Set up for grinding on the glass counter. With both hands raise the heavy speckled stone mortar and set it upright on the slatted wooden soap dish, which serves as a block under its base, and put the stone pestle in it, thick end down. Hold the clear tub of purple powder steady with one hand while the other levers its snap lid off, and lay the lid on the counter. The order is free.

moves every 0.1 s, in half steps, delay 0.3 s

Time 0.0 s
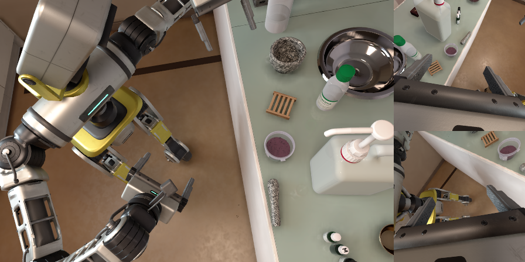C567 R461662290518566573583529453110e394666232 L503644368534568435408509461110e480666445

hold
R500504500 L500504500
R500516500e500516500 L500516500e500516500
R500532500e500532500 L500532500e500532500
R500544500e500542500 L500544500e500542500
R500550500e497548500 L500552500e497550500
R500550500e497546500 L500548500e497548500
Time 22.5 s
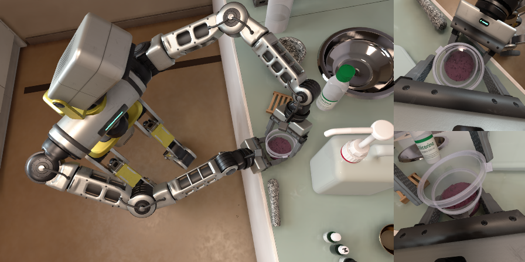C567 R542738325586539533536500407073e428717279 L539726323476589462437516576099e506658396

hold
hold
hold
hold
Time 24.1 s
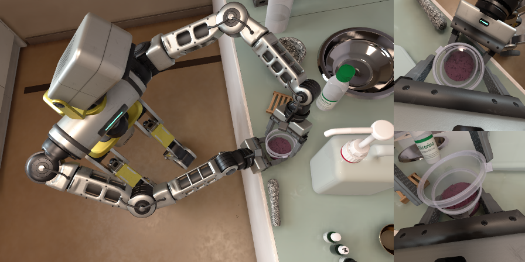C567 R542738325586539533536500407073e428717279 L539726323476589462437516576099e506658396

hold
hold
hold
hold
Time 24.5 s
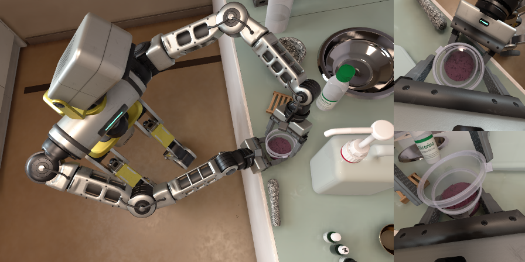C567 R542738325586539533536500407073e428717279 L539726323476589462437516576099e506658396

hold
hold
hold
hold
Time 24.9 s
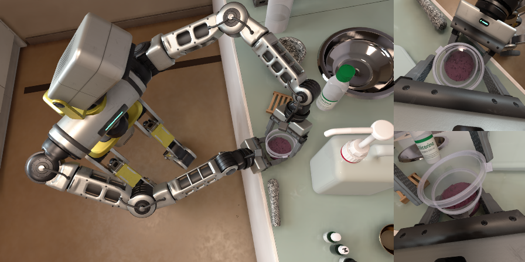C567 R542738325586539533536500407073e428717279 L539726323476589462437516576099e506658396

hold
hold
hold
hold
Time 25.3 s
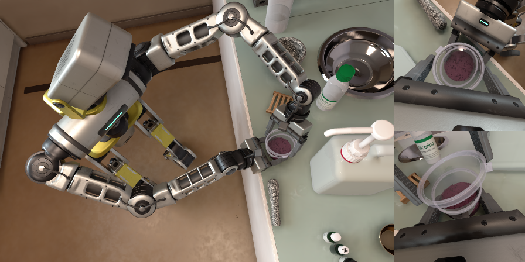C567 R542738325586539533536500407073e428717279 L539726323476589462437516576099e506658396

hold
hold
hold
hold
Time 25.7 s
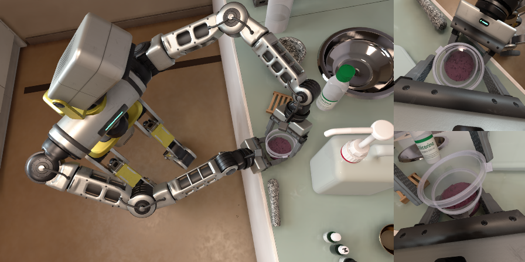C567 R542738325586539533536500407073e428717279 L539726323476589462437516576099e506658396

hold
hold
hold
hold
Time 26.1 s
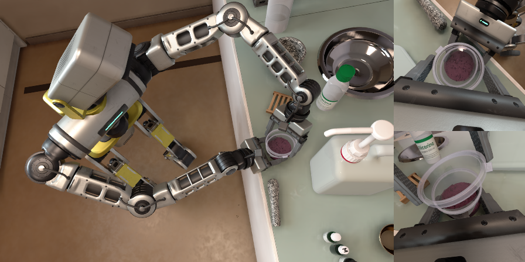C567 R542738325586539533536500407073e428717279 L539726323476589462437516576099e506658396

hold
hold
hold
hold
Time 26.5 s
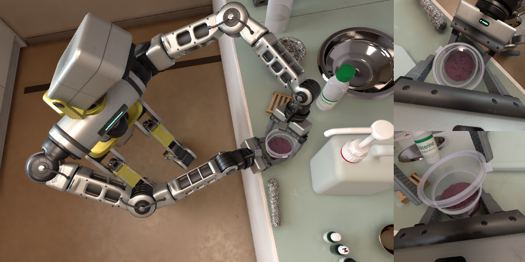C567 R542738325586539533536500407073e428717279 L539726323476589462437516576099e506658396

hold
hold
hold
hold
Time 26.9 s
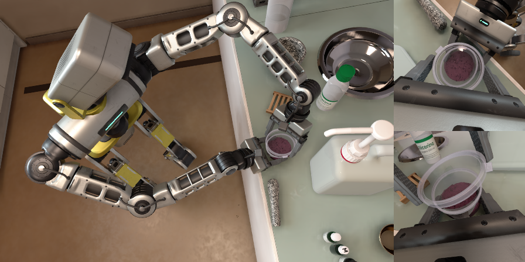C567 R542738325586539533536500407073e428717279 L539726323476589462437516576099e506658396

hold
hold
hold
hold
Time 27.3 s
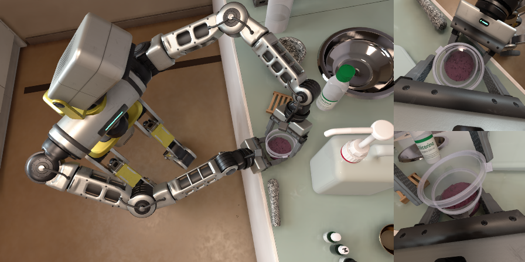C567 R542738325586539533536500407073e428717279 L539726323476589462437516576099e506658396

hold
hold
L504492505502498501500
L506484512506496502500
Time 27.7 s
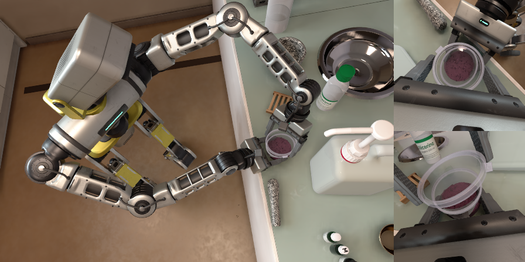C567 R542738325586539533536500407073e428717279 L539726323476589462437516576099e506658396

L504476531507490500500
L498468552505482496500
L490466575498472493500
R500500500500500500511 L483468588493464490500e450504633
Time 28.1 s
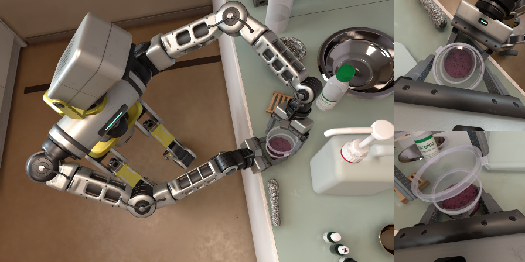C567 R542738325586539533536500407073e428717279 L540723325476590463435513575099e505657396

L477470589489462489500e444540641
R500500500500500500526 L477472583489464489500e440580633
L480476578490464490500e448622607
L488478571490460493500
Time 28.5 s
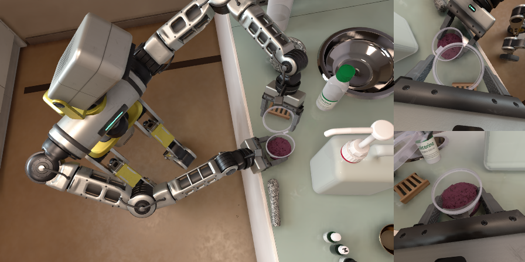C567 R542738325586539533536500407083e428717279 L537716343492590457421520558099e498654417

R497498498 L508488552492456501500
R491500495500500500505 L532500524495454514500
R482500491 L551510499496452522500
R471498488500500500503 L563516480496450528500
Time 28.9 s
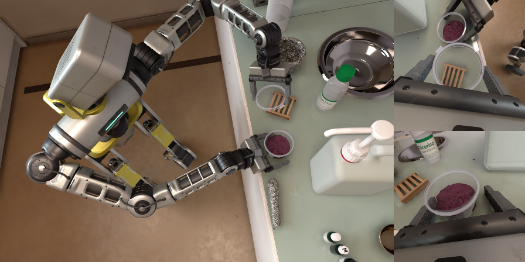C567 R542738325586539533536500407101e428717279 L534710358512585449409530530099e486680441

R464494488 L568516467497448530500
R461492485 L573512455498448529500
R461484485 L572508442502446524500
R462472484 L569500430503446522500
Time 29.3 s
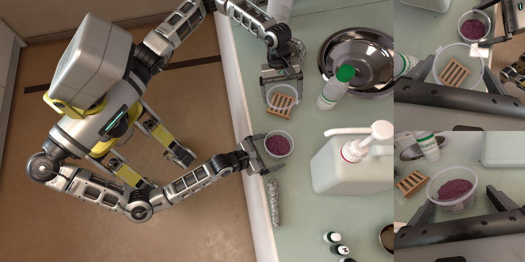C567 R537738323586539533536500407109e425720275 L546713357514586451401513493099e488672439

R463464486 L566498424504446521500
R464460488 L566500424507448520500
R473464489 L554512440509452517500
R482476491e494488478 L537532465512460514500
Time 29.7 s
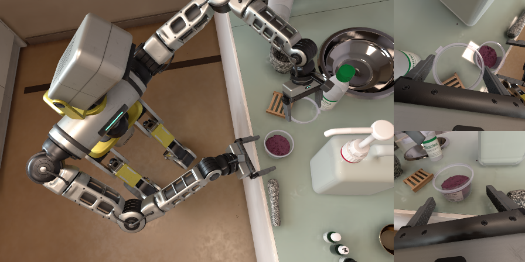C567 R528733319586539533536500407109e419724268 L561714344516590459411494454099e498653417

R490486497e498490486 L517556501514470508500
R496496499 L500578530519478502500
L492582540518486499500e506516502
R500500500 L492574534513492500500e506516502
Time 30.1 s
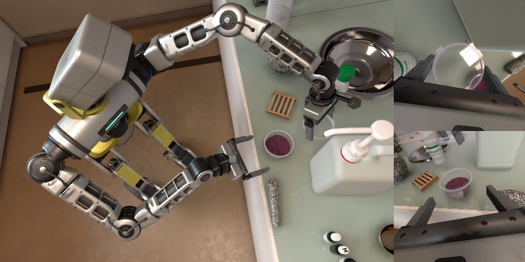C567 R523726317586539533536500407109e416723263 L571719334516595472433490426099e504652391

L495560524507494500500e505514496
L497542510504498501500e505514494
L498528503503500500500e504512498
L500518500
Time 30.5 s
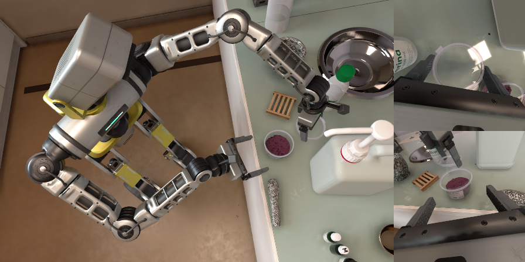C567 R522726317586539533536500407109e416723262 L570736341518597485441499419099e505655389

L500512500
hold
hold
hold
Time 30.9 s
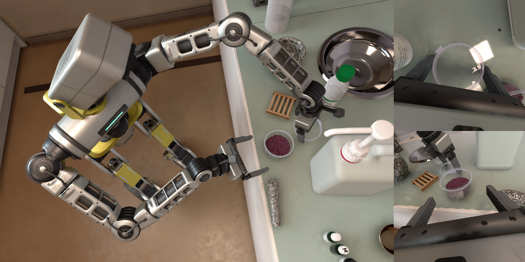C567 R522726317586539533536500407109e416723262 L569742342518597487441500419099e506658388

L500500500500500500510
L500500500500500500503
L500500500500500500511
hold
hold
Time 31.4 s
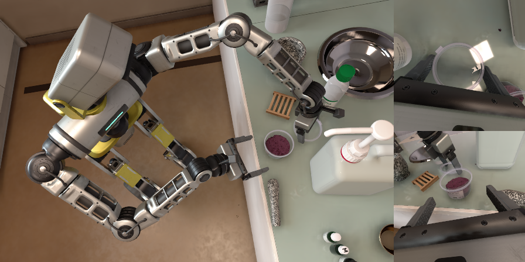C567 R522726317586539533536500407109e416723262 L569742342518597487441500419099e506658388

hold
hold
L500494500
L500486500
L499472502
